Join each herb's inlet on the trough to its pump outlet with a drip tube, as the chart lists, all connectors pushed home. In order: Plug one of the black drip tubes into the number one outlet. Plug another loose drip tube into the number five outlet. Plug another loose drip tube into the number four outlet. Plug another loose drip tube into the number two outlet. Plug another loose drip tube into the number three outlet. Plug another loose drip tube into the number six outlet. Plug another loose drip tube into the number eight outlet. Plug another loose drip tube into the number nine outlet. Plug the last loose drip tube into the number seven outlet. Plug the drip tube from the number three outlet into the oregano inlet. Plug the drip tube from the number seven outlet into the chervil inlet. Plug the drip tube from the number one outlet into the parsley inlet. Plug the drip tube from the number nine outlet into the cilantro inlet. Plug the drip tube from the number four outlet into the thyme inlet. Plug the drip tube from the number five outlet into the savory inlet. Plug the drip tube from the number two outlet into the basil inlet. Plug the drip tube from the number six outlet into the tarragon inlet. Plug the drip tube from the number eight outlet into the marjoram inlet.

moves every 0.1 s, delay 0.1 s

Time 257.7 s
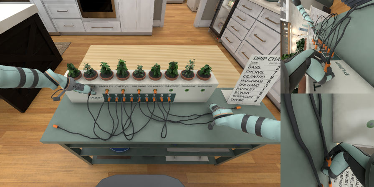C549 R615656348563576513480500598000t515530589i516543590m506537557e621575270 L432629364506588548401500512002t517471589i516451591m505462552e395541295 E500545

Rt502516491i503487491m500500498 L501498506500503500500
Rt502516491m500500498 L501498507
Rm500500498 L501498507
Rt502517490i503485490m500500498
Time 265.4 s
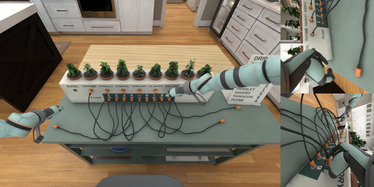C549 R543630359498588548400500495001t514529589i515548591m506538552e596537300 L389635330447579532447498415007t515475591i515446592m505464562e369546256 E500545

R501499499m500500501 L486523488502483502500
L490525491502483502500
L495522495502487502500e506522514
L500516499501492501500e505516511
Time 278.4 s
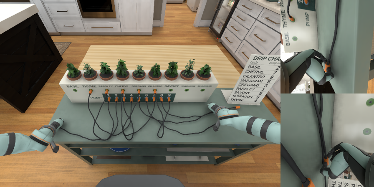C549 R613655351559577527459499591008t514525590i515555591m505536562e622577266 L385656327440576523465501406002t515471590i516450591m505462553e371563262 E500545

hold
Rt501502500i500498500
Rt501505500i500495500
hold
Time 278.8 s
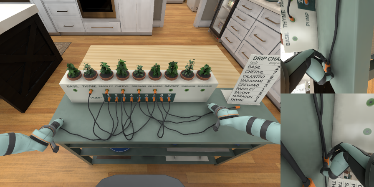C549 R613656351559577527459499591007t514525590i515554591m505536562e622577266 L385656327440576523465501406002t515471590i516450591m505462553e371563262 E500545

R499500500t501503500i500495500
Rt501498501i500499500
Rt502505497i501493496m500501499
Rt503512494i503487492m501500497
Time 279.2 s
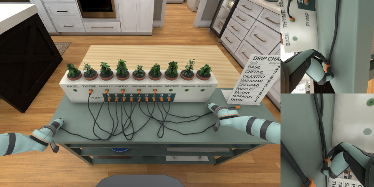C549 R613656352559577527459499591004t513527590i515551592m505536562e622577266 L385656327440576523465501406002t515471590i516450591m505462553e371563262 E500545

Rt504517491i504483489
Rm500500497
Rt504517491m500500497
hold
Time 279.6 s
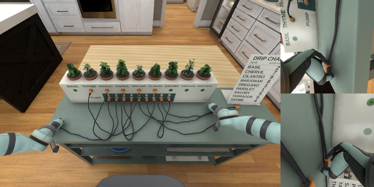C549 R613656352559577527459499591003t513527590i515550591m505536558e622577266 L385656327440576523465501406002t515471590i516450591m505462553e371563262 E500545

Rt504518491m500500497
hold
R499498500 Lt504484490
R497489500500498500500i504483489m500500498
R493479500499495500500
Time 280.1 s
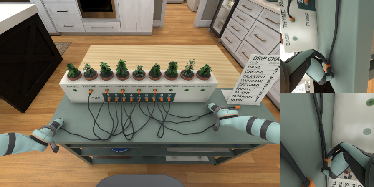C549 R612654351558577527458499591003t514528590i515550591m505536555e623576266 L385656327440576523465501406002t516471589i516450591m505462553e371563262 E500545

R484475499498490501500
R473476499497485502500t502518489m500501499
R465479500497483502500e502479508
R462483500497482502500
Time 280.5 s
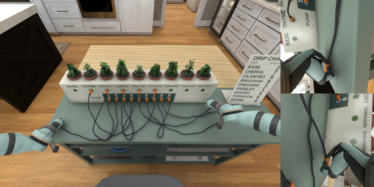C549 R601645352550579535441501581003t515528590i515549591m505537553e625567267 L385656327440576523465501406001t516470589i516450591m505462553e371563262 E500545

R462485500497482502500 Lt502486492
R461486500497482502500
R461487500497482502500
R461486500497482502500
